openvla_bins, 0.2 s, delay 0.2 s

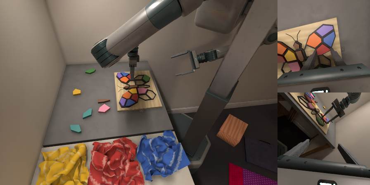R 268 -199 1141, -93 24 27, -23 -97 5, 128. L -49 -120 1091, -5 72 69, -10 -69 71, 59. Base. Camera 691, 5 -72 -69

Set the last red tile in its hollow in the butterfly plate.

128 128 128 128 128 128 255 128 128 129 128 128 128 147 128 128 128
